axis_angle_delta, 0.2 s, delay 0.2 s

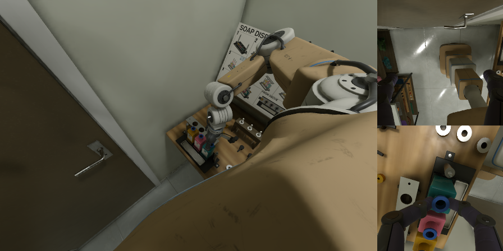R 230 -325 991, 0 -3 -100, -26 97 -3, 14, tips 0 -15 145, 0 16 145. L 393 228 1414, 0 0 -100, 0 -100 0, 126, tips 0 75 146, 0 -74 147. Base. Head -40 55. Camera 69 -48 1584, 44 -37 -82, -64 -77 0

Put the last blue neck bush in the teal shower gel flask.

right position: -0.1 0.0 -0.4; gripper: 0.0; thumb: 0.0 0.7 -0.3; index: 0.0 -1.1 -0.4
left position: 0.0 0.0 0.0; rotation: -0.15 0.99 -0.07 0.1
base: 0.0 0.0 0.0
